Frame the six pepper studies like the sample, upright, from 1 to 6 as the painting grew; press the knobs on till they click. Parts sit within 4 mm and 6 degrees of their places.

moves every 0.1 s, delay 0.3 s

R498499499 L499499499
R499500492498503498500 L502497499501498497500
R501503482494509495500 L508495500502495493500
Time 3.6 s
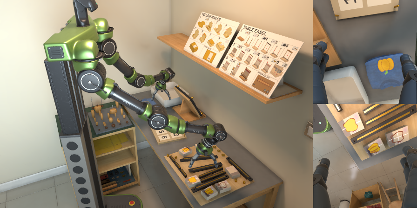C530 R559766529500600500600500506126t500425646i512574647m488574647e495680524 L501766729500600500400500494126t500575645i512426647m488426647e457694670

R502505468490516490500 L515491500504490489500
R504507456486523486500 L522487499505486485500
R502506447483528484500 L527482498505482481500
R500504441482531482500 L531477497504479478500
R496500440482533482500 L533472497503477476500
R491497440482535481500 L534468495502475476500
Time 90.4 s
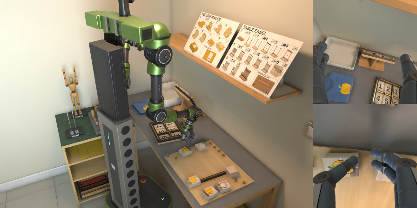C530 R549799625505600508581491558023t500479645i512519647m488519646e492714586 L486673758574555539553489416126t500575645i512426647m488426647e430711697

R532500438499543501500
R532499438500543502500
R532500438500543502500
R532499439500543502500
R532500439500543503500
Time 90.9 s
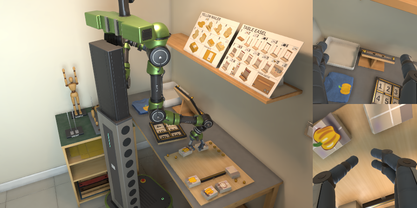C530 R562798602508600504600492504023t500479645i512519647m488519646e494714589 L486673758574555539553489416126t500575645i512426647m488426647e430711697

R531500439500543503500
R531501439501543503500
R530501441501542503500
R528502446501538503500
R524503453500533503500
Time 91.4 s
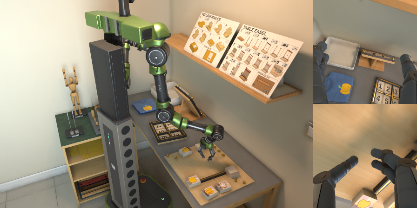C530 R575799579505600500585496448023t500479645i512519647m488519646e508713588 L486673758574555539553489416126t500575645i512426647m488426647e430711697

R519504463500526502500
R514505472500519501500
R508504483500512501500
hold
hold
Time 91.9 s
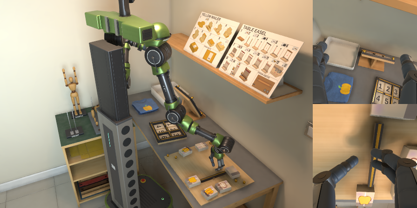C530 R586800559501600500550500414023t500479645i512519647m488519646e523710578 L486672757574555539553489416126t500575645i512426647m488426647e430711697

hold
hold
R499508499500501499500t500501500
R499517499500502499500
R499523499
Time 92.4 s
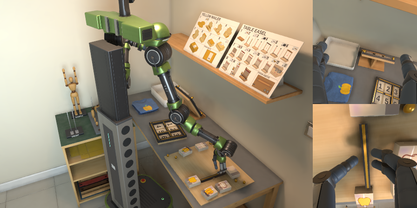C530 R589801555500600500541500409023t500479645i512519647m488519646e527708575 L486672757574555539553489416126t500575645i512426647m488426647e430711697

R499523500
R500519500500501500500
R499515500
R499509500
hold
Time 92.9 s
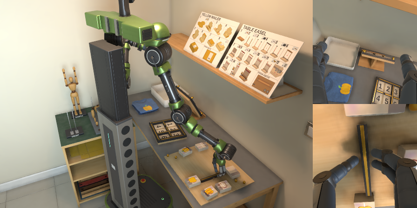C530 R589809555500600500539500408022t500480645i512519647m488519646e531706573 L486672757574555539553489416126t500575645i512426647m488426647e430711697

hold
Rt500504500i500495500m500497500
Rt500505500i500494500m500496500
Rm500496500
Rt500505500i500494499m500496500
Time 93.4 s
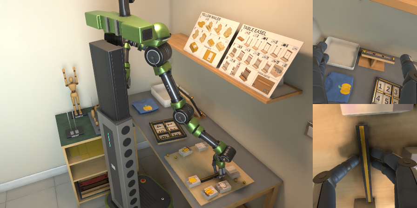C530 R589811555500600500539500408022t500480645i512519647m488519646e533705572 L486672757574555539553489416126t500575645i512426647m488426647e430711697

Rt500499500i500499499m500496500
Rt500501499i500498499m500499500
Rt500506497i500495498m500497498
Rt500512495i500491497m500494497
Rt500514494i500489496m500491496
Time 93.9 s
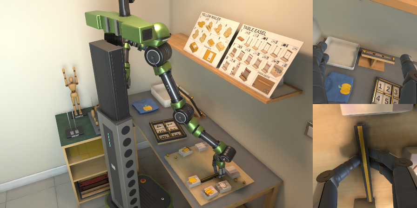C530 R589811555500600500539500408014t500483646i512514647m488515647e533705572 L486672757574555539553489416126t500575645i512426647m488426647e430711697

Rt500512495m500491497
hold
Rt500511496i500489496
hold
hold
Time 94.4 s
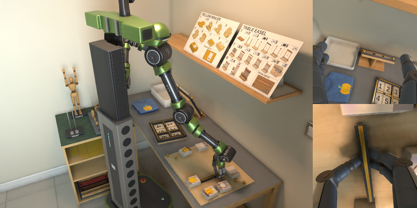C530 R589811555500600500539500408011t500486644i512514647m488514646e533705572 L486672757574555539553489416126t500575645i512426647m488426647e430711697

R500494500
R499488500
R498478502
R496468506
R491457516
R484449530500501500500
R475448546
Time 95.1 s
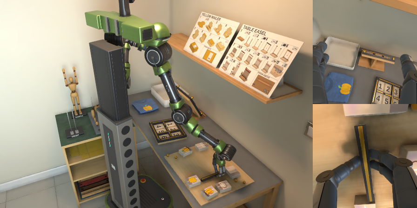C530 R589806555500600500539500408011t500486644i512513647m488514646e529708574 L486672757574555539553489416126t500575645i512426647m488426647e430711697

R468451560500502500500
R462458570500502500500
R460465576500502500500
R458472579500502500500
R458478581500502500500
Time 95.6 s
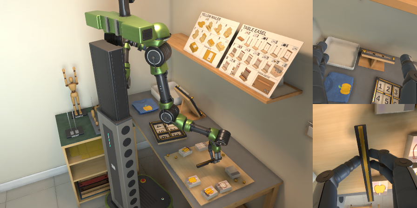C530 R580787572501600499537499407011t500486644i512513647m488514646e507713587 L486672757574555539553489416126t500575645i512426647m488426647e430711697

R457483582501503500500
R457487582501503501500
R457490582
R457493582501503500500
R457497582
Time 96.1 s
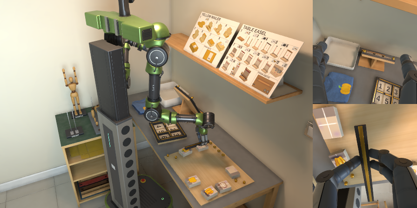C530 R565779600501600498535498406011t500486644i512513647m488514646e488713591 L486673758574555539553489416126t500575645i512426647m488426647e430711697

R456500583501503500500
R456503583
R456505583502503500500m500490496
R457509583
R457512583502503500500
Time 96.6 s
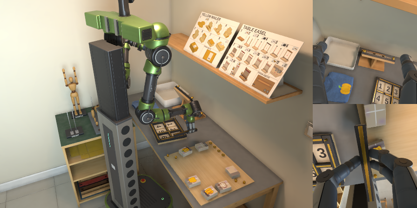C530 R548777631501600497531497405011t500486644i512513647m488514646e476711581 L486673758574555539553489416126t500575645i512426647m488426647e430711697

R457516583
R457521582501503501500
R458527579
R461533574501502501500
R466539563
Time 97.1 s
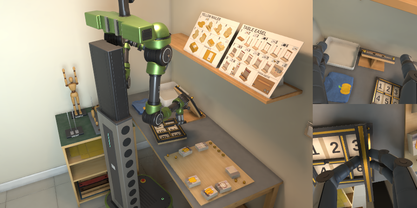C530 R532781663501600497528497404011t500486644i512513647m488514646e488712575 L486673758574555539553489416126t500575645i512426647m488426647e430711697

R473542550501502500500
R481540534
R489535520
R494524509
hold
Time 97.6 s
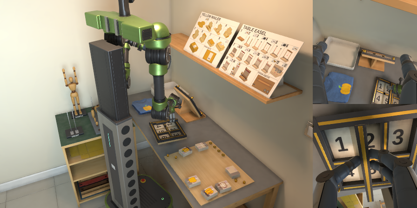C530 R518797689500600496526496403011t500486644i512513647m488514646e500714595 L486673758574555539553489416126t500575645i512426647m488426647e430711697

hold
hold
hold
hold
R500502499
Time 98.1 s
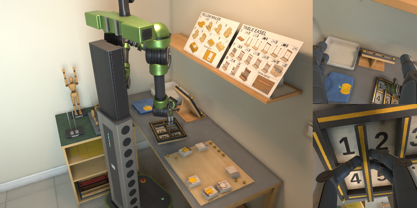C530 R516803692500600497525497403011t500486644i512513647m488514646e501713599 L486673758574555539553489416126t500575645i512426647m488426647e430711697

R500504500501499500500
R500506500
R500506499
R501504498
R501502497
R500501499
R499501501
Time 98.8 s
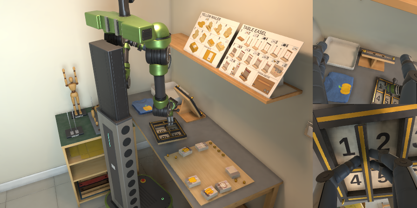C530 R516805692500600498526498403011t500486644i512513647m488514646e501713600 L486673758574555539553489416126t500575645i512426647m488426647e430711697

R500502501t500510497m500490496
R501503499
R501505498
R501505499
R501504498
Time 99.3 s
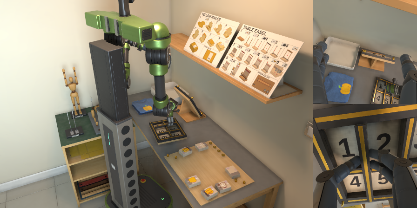C530 R516805692500600498526498403011t500486645i512513647m488514646e501713600 L486673758574555539553489416126t500575645i512426647m488426647e430711697

R502502497
R501501499
R500501502
R500501501
R501501499
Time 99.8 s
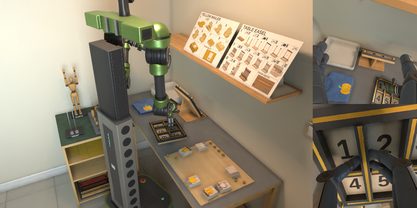C530 R517807692500600498526498403011t500485645i512513646m488514646e502713601 L486673758574555539553489416126t500575645i512426647m488426647e430711697

R500501498
R499501498
R499502498
hold
R500501499
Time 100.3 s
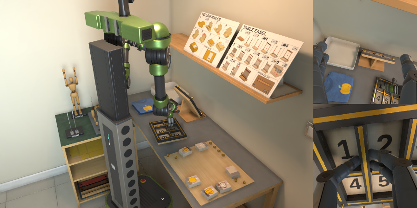C530 R516807692500600498526498403011t500485645i512513646m488514646e502713601 L486673758574555539553489416126t500575645i512426647m488426647e430711697

hold
hold
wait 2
R500499498
R500497498
R500497498500500499500
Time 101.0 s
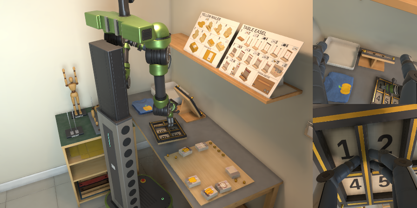C530 R516808692500600498526498403011t500485645i512513647m488514646e502713601 L486673758574555539553489416126t500575645i512426647m488426647e430711697

R499496497
hold
R499497498500499499500
hold
R500499499
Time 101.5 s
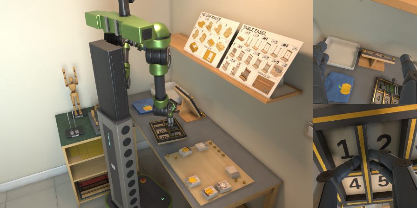C530 R516807692501600498526498403011t500485645i512513647m488514646e501713600 L486673758574555539553489416126t500575645i512426647m488426647e430711697

Rt500512495m500491497
hold
hold
R500500499
hold
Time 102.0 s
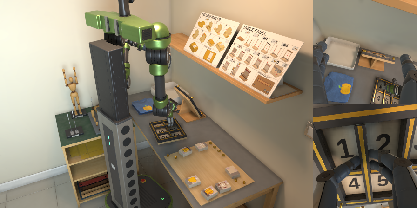C530 R516806692502600498527497404011t500485645i512513647m488514646e501713600 L486673758574555539553489416126t500575645i512426647m488426647e430711697

R500502498
R500503498
R500504499
R500503499
hold
hold
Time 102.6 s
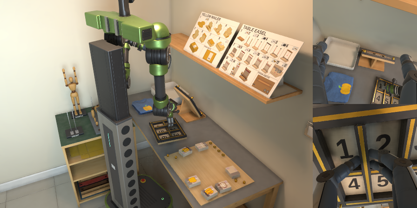C530 R516807692502600498527497404011t500485645i512513647m488514646e501713600 L486673758574555539553489416126t500575645i512426647m488426647e430711697

R499501499
hold
hold
R500498499
R500495500
